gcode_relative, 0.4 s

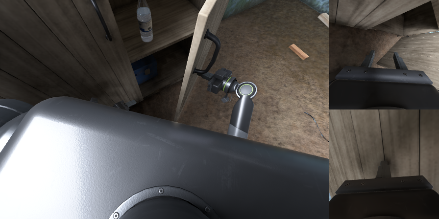R 511 -56 490, 45 84 -30, -88 48 4, 0. L 306 244 394, 69 -22 -69, 47 -58 66, 55. Camera 105 14 993, 35 9 -93, 24 -97 0

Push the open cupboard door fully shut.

T1 G91 G1 X53.0 Y68.1 Z-3.5 A-2.6 B0.7 C2.3 S0.3
